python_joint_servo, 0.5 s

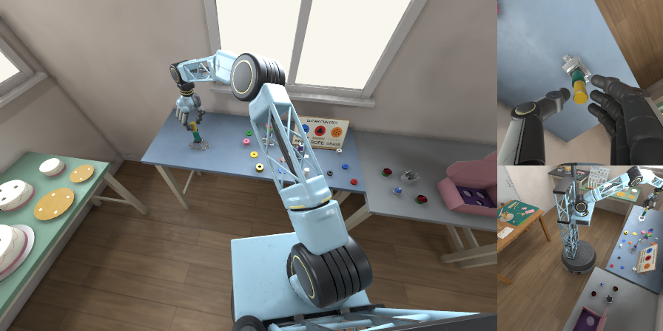R joints -12 59 30 60 -23 65 -85, 835 409 989, -2 8 -100, -54 83 8, 36, tips 0 -30 176, 30 27 178, 0 29 178, -30 27 178. Torso joints 544. Base. Camera 13 195 1686, 58 -7 -81, -11 -99 0
arm.servo_j([-0.215, 1.031, 0.521, 1.050, -0.396, 1.134, -1.480])
arm.gripper.move(0.036)
arm.move_thumb(0.000, -0.030, 0.176)
arm.move_index(0.030, 0.027, 0.178)
arm.move_middle(0.000, 0.029, 0.178)
arm.move_ring(-0.030, 0.027, 0.178)
torso.move(0.544)
base.move(0.000, 0.000, 0.000)

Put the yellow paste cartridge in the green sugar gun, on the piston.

arm.servo_j([-0.240, 1.014, 0.510, 1.004, -0.402, 1.213, -1.473])
arm.move_thumb(0.000, -0.031, 0.176)
arm.move_index(0.030, 0.027, 0.177)
arm.move_ring(-0.030, 0.028, 0.178)
